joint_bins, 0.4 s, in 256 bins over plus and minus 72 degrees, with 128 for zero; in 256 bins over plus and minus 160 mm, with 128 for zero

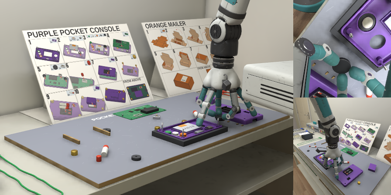R joints -10 27 133 0 21 3, 429 66 37, 0 0 -100, 99 11 0, 24, tips 0 -21 132, 106 -34 135, 11 16 132, -12 16 133, -104 -34 137. Torso joints 709. Base. Camera -617 859 424, 86 -45 -25, -46 -89 2

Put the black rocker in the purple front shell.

119 124 126 136 135 75 33 128 128 128 127 129 129 128 128 128 128 128 128 128 128 128 128 128 128 128
